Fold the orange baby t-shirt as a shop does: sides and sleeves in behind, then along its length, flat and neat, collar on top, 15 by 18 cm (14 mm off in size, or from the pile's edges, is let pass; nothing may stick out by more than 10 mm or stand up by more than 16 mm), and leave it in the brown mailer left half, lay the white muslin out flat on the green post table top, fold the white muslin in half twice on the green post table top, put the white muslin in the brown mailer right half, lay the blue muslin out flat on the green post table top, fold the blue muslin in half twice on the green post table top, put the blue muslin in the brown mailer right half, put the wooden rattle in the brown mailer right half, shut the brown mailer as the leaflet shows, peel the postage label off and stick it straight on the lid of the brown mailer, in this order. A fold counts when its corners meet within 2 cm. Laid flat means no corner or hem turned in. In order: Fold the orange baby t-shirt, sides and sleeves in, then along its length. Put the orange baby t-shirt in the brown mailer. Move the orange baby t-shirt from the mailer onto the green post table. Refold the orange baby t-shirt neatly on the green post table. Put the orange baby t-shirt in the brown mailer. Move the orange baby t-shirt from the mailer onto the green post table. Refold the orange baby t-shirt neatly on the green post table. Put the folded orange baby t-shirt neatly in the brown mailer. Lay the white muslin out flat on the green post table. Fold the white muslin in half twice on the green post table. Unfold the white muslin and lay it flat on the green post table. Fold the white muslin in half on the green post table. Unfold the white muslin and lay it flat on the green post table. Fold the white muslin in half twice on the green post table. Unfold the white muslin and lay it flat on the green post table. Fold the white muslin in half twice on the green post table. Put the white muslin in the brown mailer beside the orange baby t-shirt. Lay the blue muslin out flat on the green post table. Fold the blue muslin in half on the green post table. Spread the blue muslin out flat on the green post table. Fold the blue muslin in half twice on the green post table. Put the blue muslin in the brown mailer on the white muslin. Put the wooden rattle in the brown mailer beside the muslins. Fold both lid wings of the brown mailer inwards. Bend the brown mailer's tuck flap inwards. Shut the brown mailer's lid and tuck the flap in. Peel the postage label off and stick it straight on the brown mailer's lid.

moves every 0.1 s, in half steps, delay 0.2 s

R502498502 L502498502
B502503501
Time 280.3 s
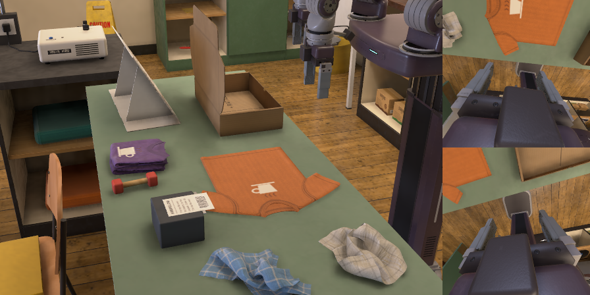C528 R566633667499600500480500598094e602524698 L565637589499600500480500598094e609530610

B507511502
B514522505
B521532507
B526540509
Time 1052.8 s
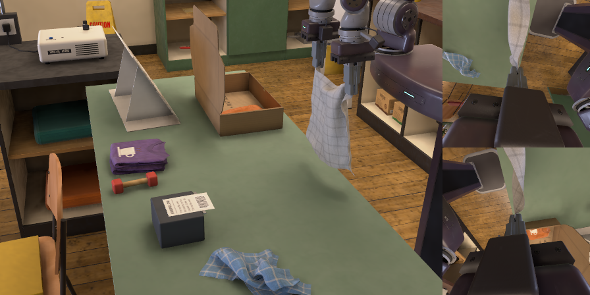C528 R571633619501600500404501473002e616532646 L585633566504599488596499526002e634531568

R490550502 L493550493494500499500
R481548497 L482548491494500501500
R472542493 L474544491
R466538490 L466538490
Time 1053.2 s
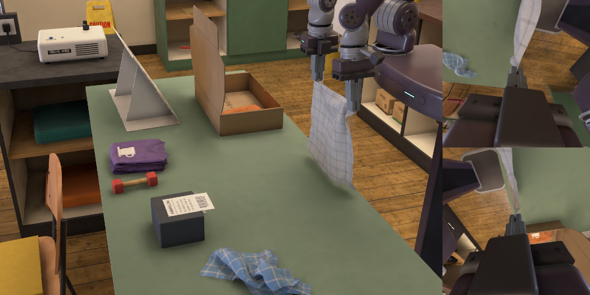C528 R570644620501600500404501473002e608536642 L585644564506598483596498527002e625536569

R459534487 L459534489
R457532486 L457532488
R457532488 L457534486
R457534488 L457534488
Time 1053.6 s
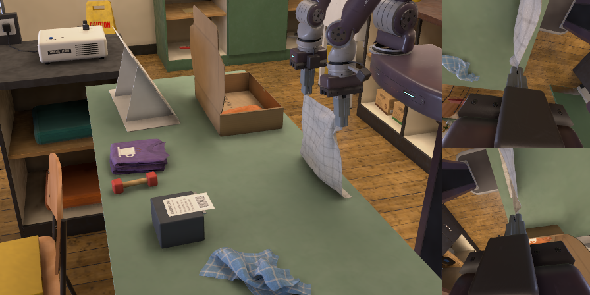C528 R562653618501600501404501473002e598542637 L576653562506598483596498527002e614543569

R459534487 L459534489
R463534489 L461536489
R464536491 L463538489498502500500
R464538491 L463538489
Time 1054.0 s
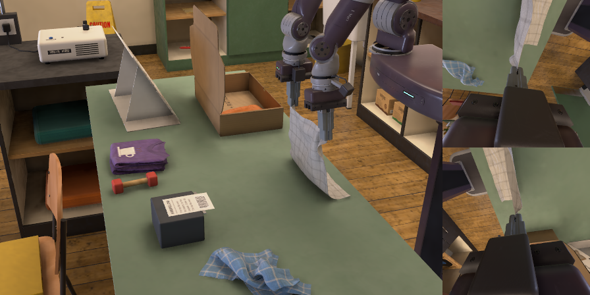C528 R552661615501600501404501473002e588550634 L567661559506598483596498527002e604551568

R463538489 L463538489
R463536489 L464538491
R463536489 L464538491
R463538489 L463536489498500502500
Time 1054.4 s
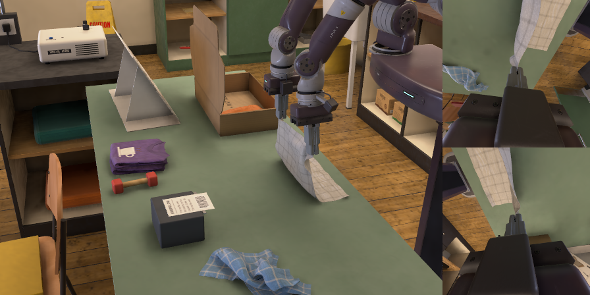C528 R543670613501600501404501473002e580559631 L558670557507598482597498526002e596561567

R464538491 L463536489
R464538491 L464538491
R463536489499500504500 L464538491498500502500
R463536489 L463538489
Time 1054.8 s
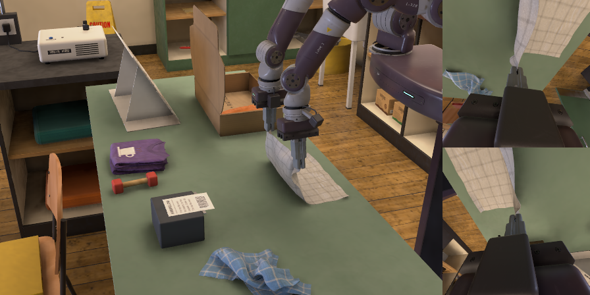C528 R535679611501600501404501473002e573569628 L550679554507598481596498526002e589571565

R463536489 L463538489498500502500
R461538489 L463538489
R461538489498500502500 L463538489498500502500
R462536491499500504500 L461536489497500505500
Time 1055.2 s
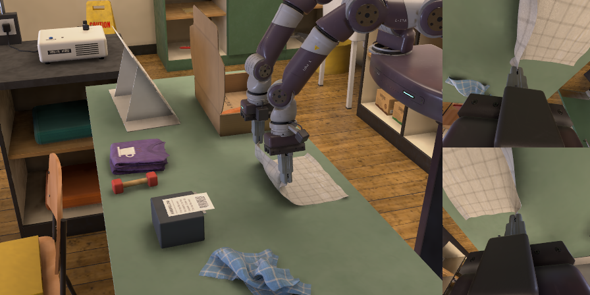C528 R526688608500600500404500473002e568580627 L541688552507598480596499526002e584583564

R461534489499500506500 L461536489
R461534487497500507500 L459534489499500506500
R463530489497500507500 L462530491500500508500
R466526490499500506500 L468526490498500509500
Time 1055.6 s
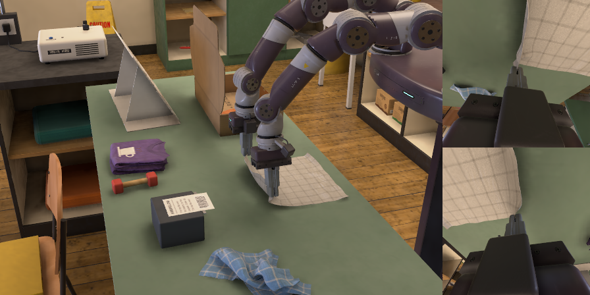C528 R517697606498600500404498473002e564592626 L533697549505598479596500527002e580596563

R472520493499500506500 L474520491
R480514494 L481514495499500504500
R491506496499500504500 L489506498
R500500500
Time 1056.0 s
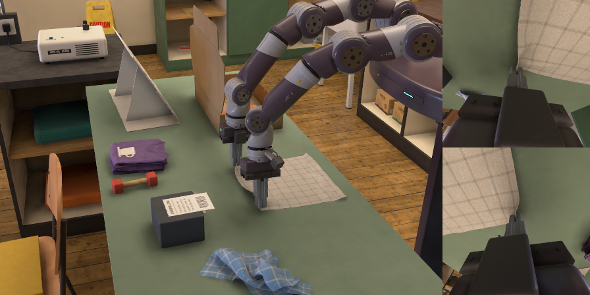C528 R510703604495600499404495474002e562601626 L525703547502597478596505527002e579605563

hold
hold
R498502500 L494498503504500501500
R492506501500500500510 L485498505507502503510
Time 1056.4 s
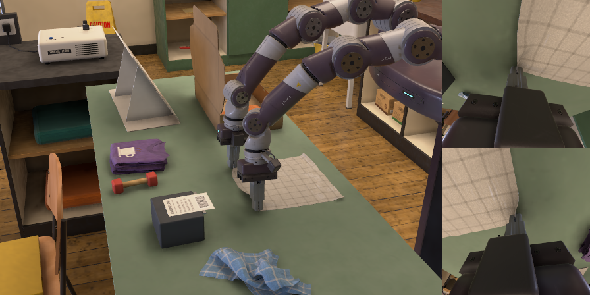C528 R509704604493600499404493474002e562601626 L524704547501597477596506527002e579605563

R492504500 L486498503
R494500499500500500514 L492498500502500502519
R491496498 L491496498
R489496498500500500512 L491498498500500500512
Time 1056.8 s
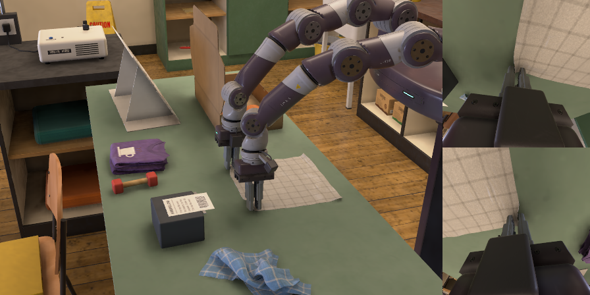C528 R507705604494600499404494474025e562605626 L522704548500598480596506526025e579608562

R487496496 L489496498
R489498496498500502500 L489498496
R487494496497500507500 L487496496501500506500
R487490496498500509500 L487492496504500511500
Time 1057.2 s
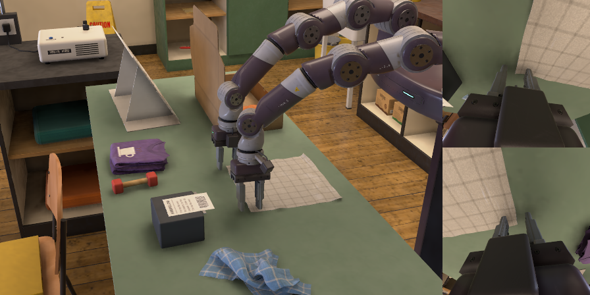C528 R504704603494600499404494474038e561608626 L519703547500598481596506526038e579612561

R489482498500500508500 L489482496506500511500
R493476497499500506500 L491474498506502509500
R498466498 L496466499507502507500
R500462500 L502462500509500502500
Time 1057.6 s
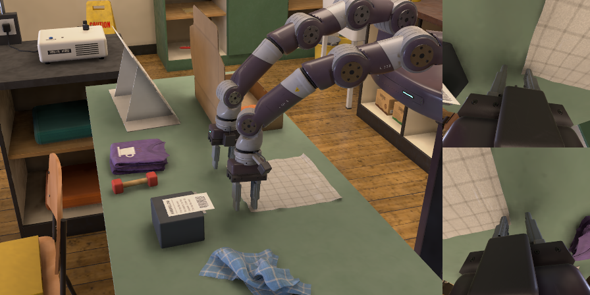C528 R501702602488599497404488474038e561605626 L516701546493598484596511526038e579607560

R509462502500500498500 L509460502508500499500
R515462503501500496500 L515462505506500497500
R520462506501500496500 L520464506506500497500
R524464508501500496500 L523464506507500497500
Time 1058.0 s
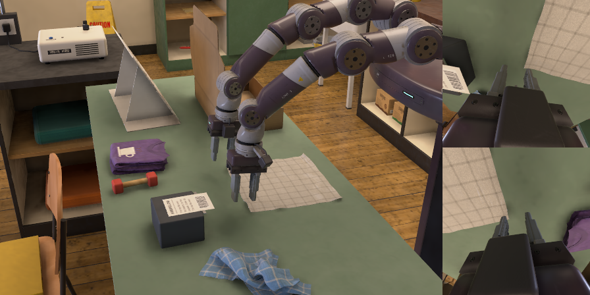C528 R502694602489599497404488474038e562597626 L516693546492599490596511526038e579598558

R528466507501500494500 L526466507507500497500
R528466507501500494500 L526466507505500495500
R526468507503500495500 L525468505505500495500
R522472506503500495503 L523472506506500497503
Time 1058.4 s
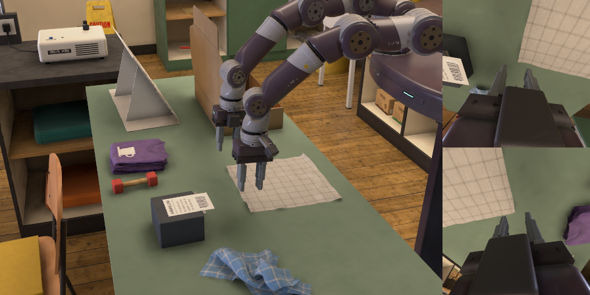C528 R507687603492600497404492474038e564587627 L521686548494600494596508526038e581588557

R517476505 L517478505504500497500
R513482504 L513482504
R509490502500500498500 L507490503502500498500
hold
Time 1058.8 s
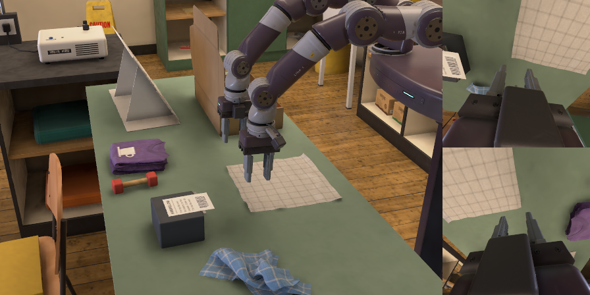C528 R511681605494600499404494474041e566582627 L525681549496600497596505527041e583582557

hold
hold
hold
hold
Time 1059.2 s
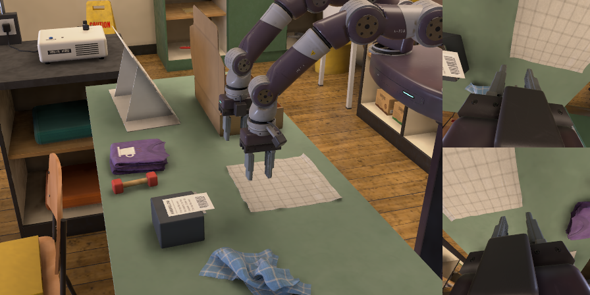C528 R511681605495600499404495474041e566582627 L525680549497600498596504527041e583582557

hold
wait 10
R515500503 L517498503
R530502509 L530500509
R543500512 L543502512
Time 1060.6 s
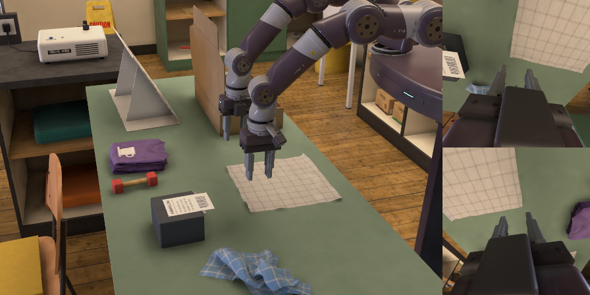C528 R512681605495600499404495474041e566581627 L525680549497600498596504527041e584581557

R552502515 L554502514
R560504517 L564502516
R566504518502500498497 L568502518500500500497
R571504519 L571502519
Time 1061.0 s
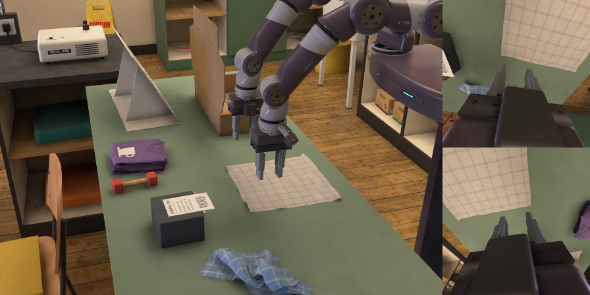C528 R521682607495600499404494474041e570574628 L535681552496600498596504527041e587574559

R569504520 L571504519
R567504520 L569504520
R567506520 L568506518
R566508518 L566508518502500498500
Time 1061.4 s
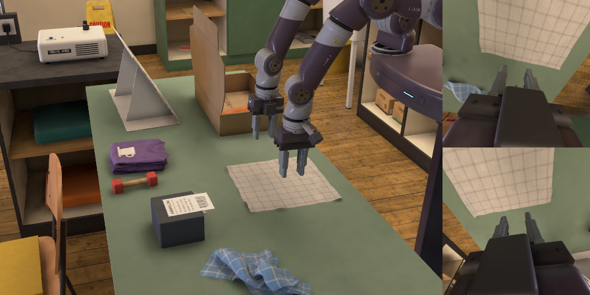C528 R536683612495600499404495474038e576568629 L551682556496600498596505527038e592567561

R564508516 L565508518
R560510517 L562508517
R558512517 L560512515500500498500
R556520516 L558520516
